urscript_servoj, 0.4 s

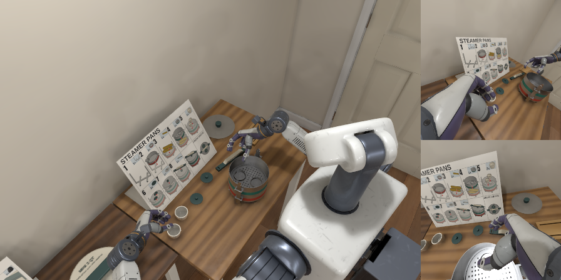R joints 9 27 -4 111 51 -76 44, 515 -188 161, -8 70 -71, 96 -14 -25, 78, tips 15 0 124, 24 91 125, 6 94 125, -10 40 66, -21 39 60. L joints 12 64 -25 107 111 -46 2, 461 220 203, -26 -72 -65, -94 34 0, 16, tips 15 -31 124, 21 -62 125, 4 -62 125, -12 -63 122, -28 -65 110. Torso joints 851. Base. Camera -30 459 1233, 48 -44 -76, -70 -71 -3
servoj([0.1543, 0.4753, -0.0647, 1.9314, 0.8881, -1.3249, 0.7686]) # right
rq_move(49) # right
set_thumb([0.015, 0.000, 0.124]) # right
set_index([0.024, 0.091, 0.125]) # right
set_middle([0.006, 0.094, 0.125]) # right
set_ring([-0.010, 0.040, 0.066]) # right
set_little([-0.021, 0.039, 0.060]) # right
servoj([0.2126, 1.1239, -0.4403, 1.8621, 1.9416, -0.8061, 0.0383]) # left
rq_move(213) # left
set_thumb([0.015, -0.031, 0.124]) # left
set_index([0.021, -0.062, 0.125]) # left
set_middle([0.004, -0.062, 0.125]) # left
set_ring([-0.012, -0.063, 0.122]) # left
set_little([-0.028, -0.065, 0.110]) # left
set_torso([0.851])
set_base([0.000, 0.000, 0.0000])

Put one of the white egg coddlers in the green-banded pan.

servoj([0.1516, 0.2740, -0.2531, 2.0548, 0.4450, -1.3196, 1.0182]) # right
rq_move(64) # right
set_thumb([0.015, 0.003, 0.124]) # right
set_index([0.024, 0.090, 0.125]) # right
set_middle([0.006, 0.090, 0.125]) # right
set_ring([-0.010, 0.040, 0.067]) # right
set_little([-0.021, 0.039, 0.058]) # right
servoj([0.1408, 1.1695, -0.3426, 1.7652, 2.0824, -0.8900, -0.1183]) # left
rq_move(212) # left
set_thumb([0.015, -0.032, 0.124]) # left
set_middle([0.004, -0.061, 0.125]) # left
set_little([-0.027, -0.064, 0.109]) # left
set_base([0.000, 0.000, -0.0001])
